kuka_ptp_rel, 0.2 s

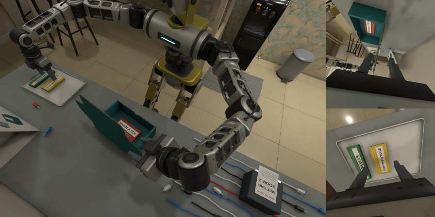R joints 96 63 -101 70 94 -86 -2, 488 -469 923, 0 0 -100, -14 99 0, 74. L joints 91 41 -74 56 130 -91 -70, 556 195 1091, -3 -77 -64, 100 -3 -1, 46. Torso joints 388. Base. Camera 684 328 1579, -49 -26 -83, -57 82 8

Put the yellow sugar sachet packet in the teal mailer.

R: PTP_REL {A1 -3.06, A2 -0.14, A3 -0.45, A4 -0.05, A5 -0.15, A6 3.45, A7 0.10}
L: PTP_REL {A1 0.03, A2 -0.06, A3 -0.01, A4 -0.08, A5 -0.01, A6 -0.03, A7 0.00}
